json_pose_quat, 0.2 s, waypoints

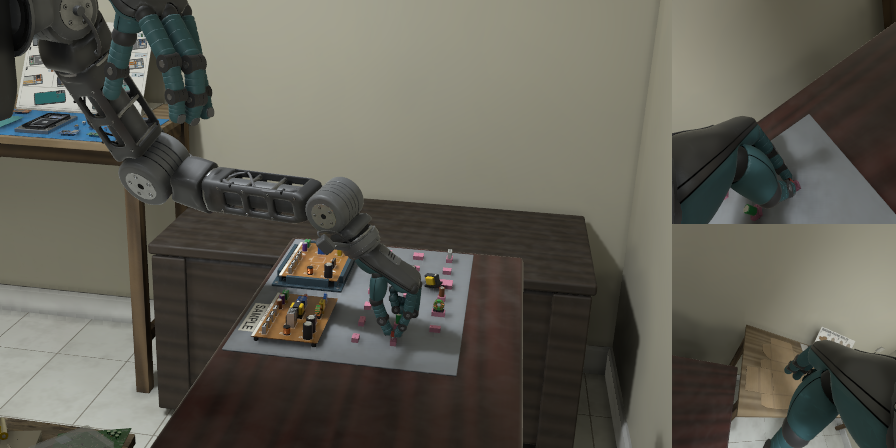R 632 -71 507, 0 0 -100, 100 0 0, 96, tips 15 -12 123, 21 106 124, 4 106 125, -13 107 122. L 518 503 24, 0 0 -100, -89 -45 0, 0, tips 15 -38 124, 16 -54 126, 6 -44 71, -10 -41 62. Base. Camera 1262 -611 682, -58 74 -34, 78 62 2
{"right": {"position": [0.632, -0.071, 0.507], "rotation": [0.000, -0.707, -0.707, 0.000], "gripper": 0.096, "thumb": [0.015, -0.012, 0.123], "index": [0.021, 0.106, 0.124], "middle": [0.004, 0.106, 0.125], "ring": [-0.013, 0.107, 0.122]}, "left": {"position": [0.518, 0.503, 0.024], "rotation": [0.001, 0.852, -0.524, 0.002], "gripper": 0.000, "thumb": [0.015, -0.038, 0.124], "index": [0.016, -0.054, 0.126], "middle": [0.006, -0.044, 0.071], "ring": [-0.010, -0.041, 0.062]}, "base": [0.000, 0.000, 0.000]}

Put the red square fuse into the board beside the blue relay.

{"right": {"position": [0.632, -0.071, 0.506]}, "left": {"position": [0.511, 0.508, 0.047], "rotation": [0.001, 0.870, -0.493, 0.002], "thumb": [0.016, -0.046, 0.121], "index": [0.018, -0.044, 0.123], "middle": [0.006, -0.044, 0.068], "ring": [-0.010, -0.041, 0.060]}}
